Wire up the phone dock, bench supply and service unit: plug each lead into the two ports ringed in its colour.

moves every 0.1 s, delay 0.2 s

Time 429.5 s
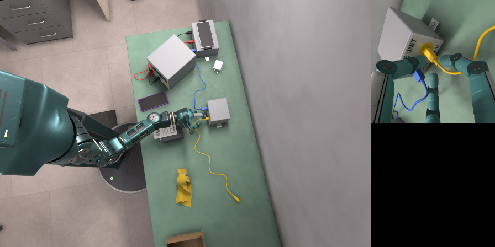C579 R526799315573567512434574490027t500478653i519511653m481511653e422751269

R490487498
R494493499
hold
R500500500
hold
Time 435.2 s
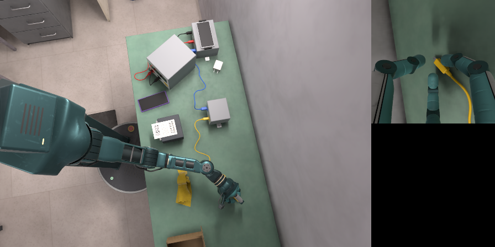C579 R568806217552570450450572548029t500477653i520511653m480511653e465767265

R500506500
hold
hold
R500503500t500503500i497498500m503498500
R500504500t500506500i495497500m505497500
hold
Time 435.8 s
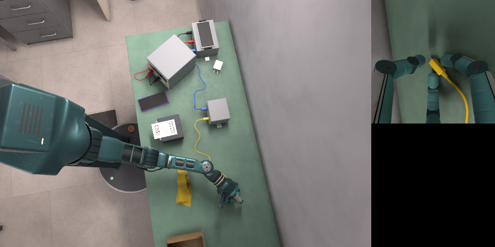C579 R568808217552569450450572548028t500477653i519511653m481511653e466767265

R500504500t500506500i496497500m504498500
Rt500501500i499499500m501500500
Rt500511495i487492493m513493493
Rt500523486i472484479m528484479
Rt500532476i461478462m539478463
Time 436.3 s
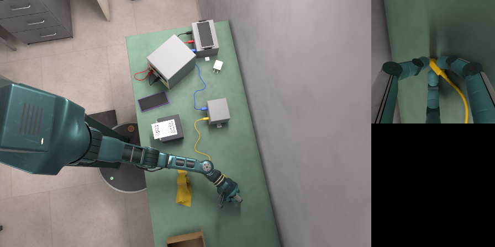C579 R568809217552569450450572548014t500484653i513508652m487508652e466767265

Rt500524481m538478463
Rt500512492i465480467m535480468
Rt500512492i462478461m538478462
Rt500513491i460477457m540478458
Ri460478457m540478458
Rt500512492i460478458m540478459
R499500500t500511493i461479459m539479460
R500492500t500510493i461479460m539479460
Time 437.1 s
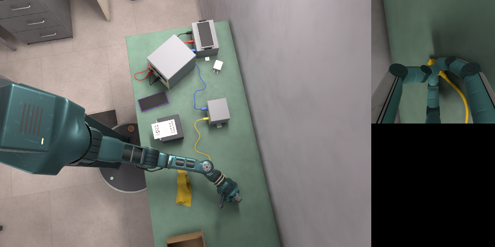C579 R568809217552569450450572548001t500502642i511506651m489506651e466767265

R500483500i461479460m539479461
R500479500t500508494i462480463m538480463
R500481500t500508495i462481463m538481463
R500488500t500507496i462481463m537481464
Ri462481463m537481464
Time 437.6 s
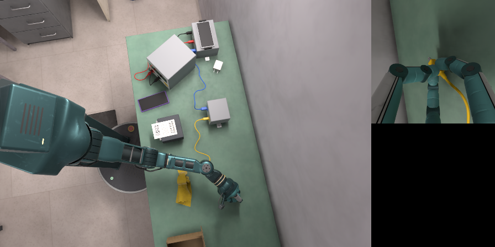C579 R568803217552570450450572548001t500502643i511506651m489506651e465767265

Rt500506497i462481464m537482465
Ri463482464m537482465
R500499501t500505497i464483466m537483466
R496495506500499500500t500504498i464483468m536483468
R491490514500497500500t500503499i464484468m536484468
R486485521500495499500i464483467m536484468
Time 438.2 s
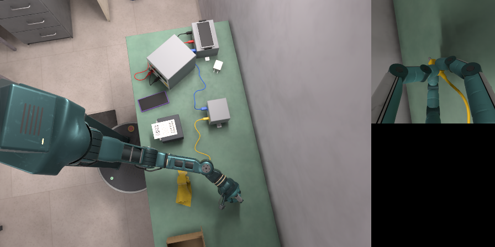C579 R568800217552570450450572548001t500502643i511506651m489506651e465768265

R482482527500494499500i464484467m536484468
R480482530500493499500t500502500i464484468m535485470
R479484531500492500500i465485470m535485470
R478486531500490500500t500501500i465485470m535485470
R478488531500489500500i466485470m535485470
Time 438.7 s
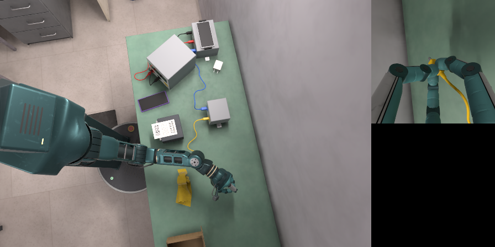C579 R560792231558569456446573542001t500501644i511506651m489506651e453772269

R478490532500489500500t500500501i466486471m534486471
R477491532500489501500i466486471m535486471
R477492533501488501500t500499502i465485469m535486471
R477493532501488501500t500500501i465485470m534486472
R477493532500488500500t500500501i466486472m534487473
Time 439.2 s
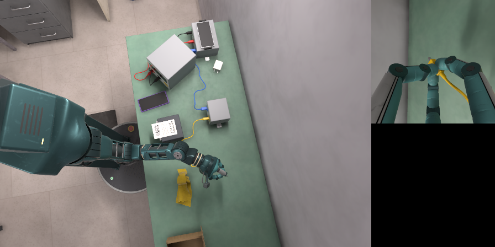C579 R548786249565569468438572530000t500500644i511506651m489506651e438776272

R477493532500488500500t500499501i467487473m533487474
R478493531500487500500t500498501i468488474m532488475
R479493529500488500500t500498502i469488476m531489476
R483495523500490500500t500498502i469489476m531489477
R488497516501493500500t500500501i468488474m532488474
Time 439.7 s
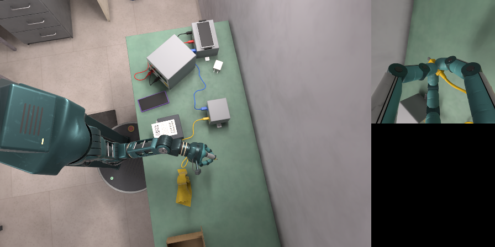C579 R537782266570569484432572515001t500498646i511506651m489506651e423777272

R494498508501496500500i468488475m532488475
R499500503t500499500i469488476m531489476
Rt500499501i470489477m530489477
Rt500498501i470490478m530490478
Rt500500501i469489476m531489476
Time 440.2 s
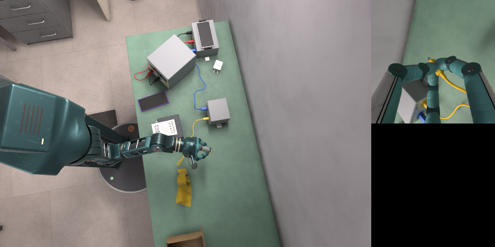C579 R532781273571569490431572510002t500497646i511506651m489506651e418776271

Ri469488476m531489476
Ri469488476m531489476 B499500506
Ri469489477m531489477 B497500518
Rt500498501i470490478m530490478 B494500533
R500500501i471490479m529490479 B491500549
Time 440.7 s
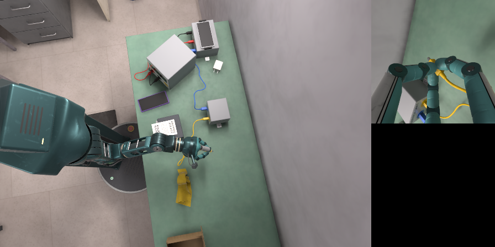C579 R532781274571569491431572509002t500497647i511506651m489506651e418776271

Rt500497501i472491480m528491480 B487499563
Rt500498501i472491480m528491480 B486500568
R483495510t500501500i470490478m530490478 B487500570
Rt500504498i466487473m533487473 B488500573
Rt500505497i466486472m534486472 B488500573
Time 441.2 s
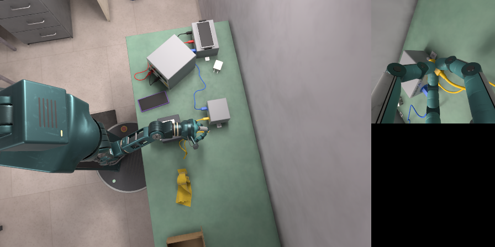C579 R528781300571570506430571495003t500495648i511506651m489506651e412776272

Ri468488475m532488475 B491500568
Rt500503498i468488475m532488475 B493500561
Ri468488475m532488475 B494500550
Ri468488474m532488474 B495500536
Rt500503498i467487474m533488474 B496500522
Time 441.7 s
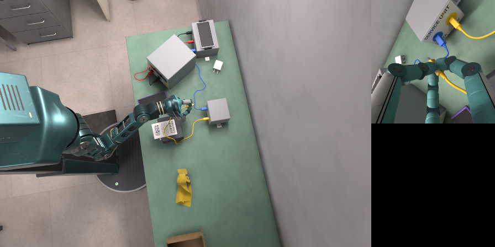C579 R513782330568570523434572478002t500497647i511506651m489506650e410776277

R495497497i467487474m533488474
R503501496t500504498i467487473m533487473
Ri466487472m534487472
Rt500505497i466487472m534487472
Ri466487472m534487472
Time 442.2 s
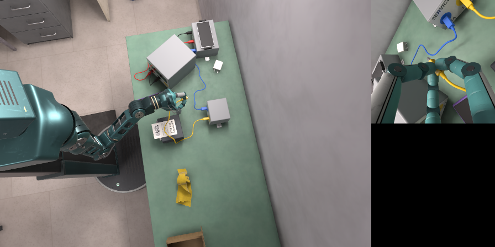C579 R507781336567569527435572475002t500497647i511506651m489506650e408776278

Rt500504498i467487473m533487473
Ri467487473m533487473
Ri467487473m533487473
Rt500503498i467487474m533488474
R500500501i468488474m533488474
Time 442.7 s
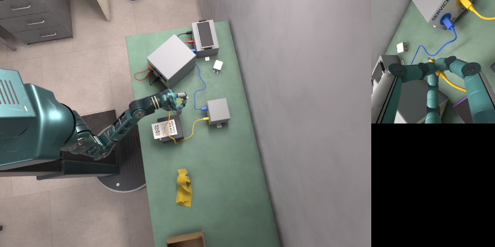C579 R507781336567569527435572475002t500497647i511506651m489506650e408776278

R499499500i468488474m533488474
R500493500501500499500t500502499i468488475m532488475
R502484500501501497500t500503498i467488474m533488474
R503473500502502494500i467487473m533488473
R504463501503503492500i467487473m533488473
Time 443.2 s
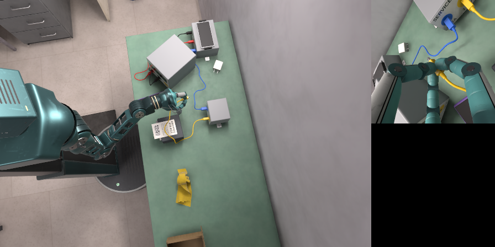C579 R507779336568568527436573475002t500497647i511506651m489506650e408776278

R504458501503503492500t500504498i467487473m534487473
R504457501503503492500i466487472m534487472
R504456501503503491500t500505497i465486471m535487471
R504456501503504491500i465487471m535487471
R504458500503504491500i466487472m534487472
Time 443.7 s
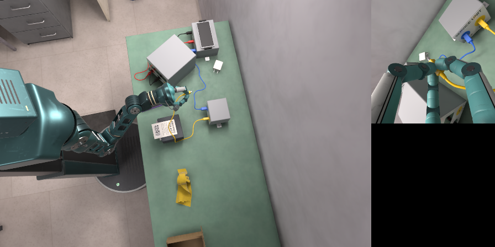C579 R509758336578557526446582482002t500497647i511506651m489506650e413777281

R504458501504503491500t500504498i466487473m534487473
R504464501504503493500i466487473m534487473
R503473501503503495500i466487473m534487473
R502484500501502496500i466487473m534488473
R500493500t500503498i467488474m533488474
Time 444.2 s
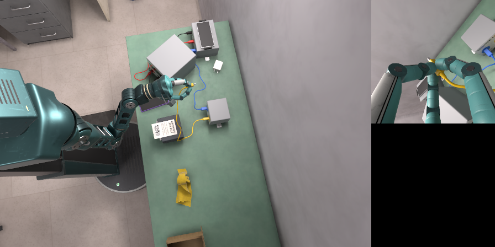C579 R512736336587543524458590490002t500497647i511506651m489506650e421776289

Ri467488474m533488474
Ri468488475m533488475
Ri467488474m533488474
R504502504i467488474m533488474
R509503511500500499500i467488473m534488473
